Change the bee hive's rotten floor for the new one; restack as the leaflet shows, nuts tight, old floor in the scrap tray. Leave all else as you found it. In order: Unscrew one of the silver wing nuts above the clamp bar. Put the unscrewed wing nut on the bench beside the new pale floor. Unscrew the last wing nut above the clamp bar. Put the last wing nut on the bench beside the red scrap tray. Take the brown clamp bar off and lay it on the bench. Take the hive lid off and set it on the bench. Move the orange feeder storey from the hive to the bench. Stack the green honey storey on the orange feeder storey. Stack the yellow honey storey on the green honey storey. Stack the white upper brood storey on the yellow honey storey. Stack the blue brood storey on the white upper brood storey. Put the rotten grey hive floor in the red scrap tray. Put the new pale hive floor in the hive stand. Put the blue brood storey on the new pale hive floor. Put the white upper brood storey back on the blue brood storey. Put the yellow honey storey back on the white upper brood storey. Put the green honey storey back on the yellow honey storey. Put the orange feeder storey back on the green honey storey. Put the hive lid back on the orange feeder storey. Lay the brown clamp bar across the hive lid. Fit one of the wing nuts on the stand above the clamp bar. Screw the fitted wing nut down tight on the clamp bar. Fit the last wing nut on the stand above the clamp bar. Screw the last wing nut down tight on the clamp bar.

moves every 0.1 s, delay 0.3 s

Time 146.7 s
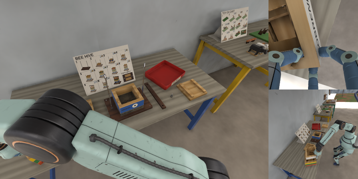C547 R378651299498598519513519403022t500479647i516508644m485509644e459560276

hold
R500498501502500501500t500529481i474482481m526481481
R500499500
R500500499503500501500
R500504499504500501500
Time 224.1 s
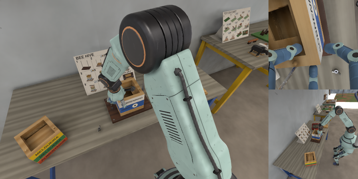C547 R477652368508597521465522409047t500468647i528516647m473516646e507528306

R461494471498496501500
R455497466498495501500
R453498464498494501500
R453500463497494501500
R453500463497494501500
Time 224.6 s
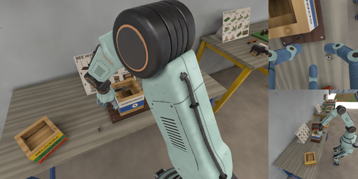C547 R461647355506598519471520406047t500468647i528516647m473516646e503526299

R452501463497494501500
R451501463496493501500
R451502465496493501500
R449503467496492501500
R448506469496491501500
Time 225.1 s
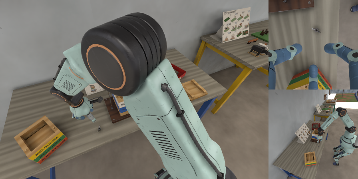C547 R435647335504599515482515403047t500468647i528516647m473516646e492530294

R448508471495490501500
R448510472495491502500
R448512472496492501500
R448513472497492501500
R449514473497493501500
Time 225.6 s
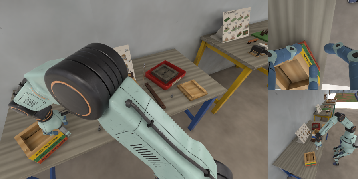C547 R406650318501600507498507400047t500468647i528516647m473516646e476542289

R451514474497493501500
R454515476497494501500
R464515482497495501500
R475514488498496501500
R488507495
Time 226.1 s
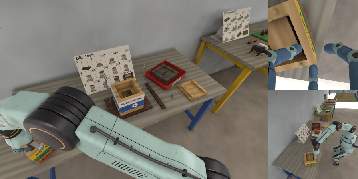C547 R379658303501600502512502401047t500468647i528516647m473516646e458565284

hold
R500500500
hold
R500503500
R499513500
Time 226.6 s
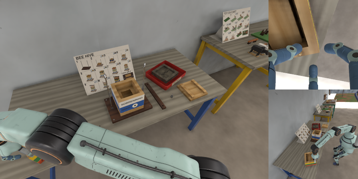C547 R372661300500600500515500401047t500468647i528516647m473516646e454575282

R499523500500501500500
R499525501
R499521500500501500500
R499512500
hold
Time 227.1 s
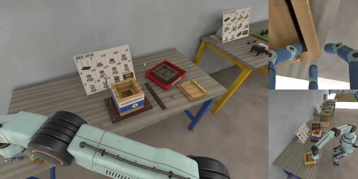C547 R372669300500600500514500401047t500468647i528516647m473516646e453580282

hold
Rt500501500i499499500
Rt500505500i495497500m504498500
hold
Rt500505500i495497500m504498500
Rt500505500i495497500m504498500
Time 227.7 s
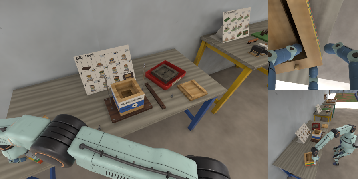C547 R372672300500600500514500401045t500469647i526515647m473516646e453583282

Rt500505500i495497500m504498500
Rt500505500i495497500m504498500
Rt500505500i495497500m504497500
Rt500505500i499500500m504497500
Rt500499500m504497500
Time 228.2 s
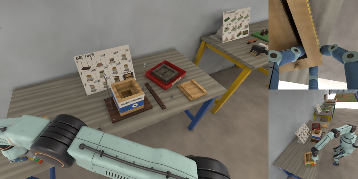C547 R372672300500600500514500401030t500478647i519511647m479512646e453583282

Rt500506497i490494495m507496496
Rt500516492i477487487m519489489
Rt500522489i473484482m524486484
Rt500520490i475485484
Rm523487486
R500493499504500501500i476484484
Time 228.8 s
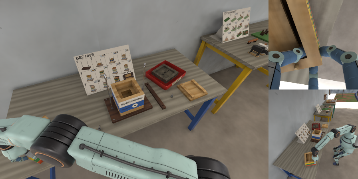C547 R372672300500600500514500401023t500481646i516510646m483510646e453583282

R501484497511500502500
R505477497512501502500t500521489i474483483m524486485
R512476499509501501500t500524486i471483480m526485482
R525476504505501500500t500528483i469482477m528484480
R541476508502502500500t500529482i468481475m529483479
R552477511501503500500i468481476
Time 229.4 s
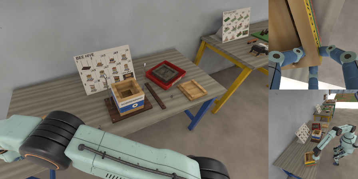C547 R374664300498599514513514402022t500480647i516509646m484509645e455570278

R557479513501503499500
R558480513501504499500
R559480513500505499500
R559480513500506499500
R558481514501508499500
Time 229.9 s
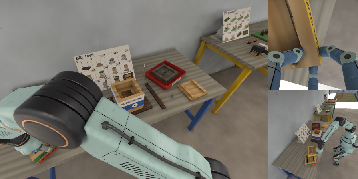C547 R401653305498599516508516402022t500480647i516509645m484509644e473541282

R558481514501511499500
R558482515501514499500
R558484518501514499500
R558486521500513498500
R557489523500510499500i469480477m528483480
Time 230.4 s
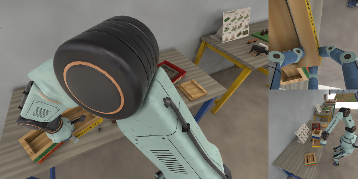C547 R433643312500599516490516402022t500480647i516509645m484509644e495523283

R558491524501508499500
R557492525501507499500
R556493527501506498500
R552495533501506498500
R547495540501505499500
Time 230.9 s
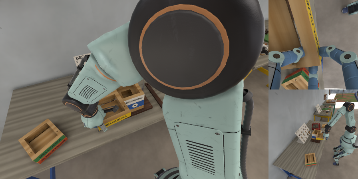C547 R465637324503599514473515405022t500480647i516508645m484509644e516514282

R533496547501504499500
R515498552502503498500
R496502555502502498500
R482504555
R479506548
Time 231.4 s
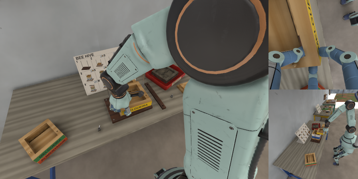C547 R485636346505599514465515407022t500480647i516509645m484509644e521514287

R483507536t500530481i470480477
R489506522
R495502509
hold
hold
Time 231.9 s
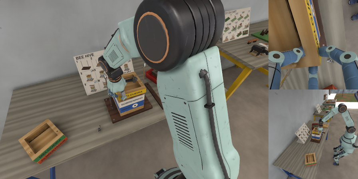C547 R478639367506599514464515408022t500480647i516508645m484509644e513523302

R500500500i471479478m527483481
R500502500503500499500
R499505499504500498500
R499506499504500498500
R499506499504500498500
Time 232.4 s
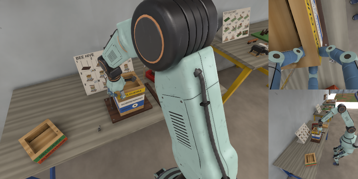C547 R478640368506599516464517408022t500480647i516508645m484509644e512523302

R500506500
R500507500
R501507500
R500506500
R500507500
